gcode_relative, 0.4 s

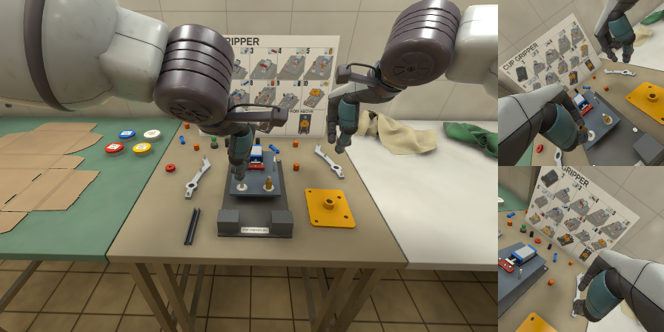R 743 -194 114, 0 0 -100, 100 9 0, 10, tips 21 37 153, 23 80 155, 9 55 93. L 654 28 96, 4 0 -100, -98 17 -3, 0, tips 21 -44 153, 24 -73 154, 9 -55 79. Base. Camera 265 2 392, 80 2 -60, 2 -100 0

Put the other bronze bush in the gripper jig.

T2 G91 G1 X-0.1 Y0.0 Z-5.1 A0.0 B0.0 C0.0 S0.5
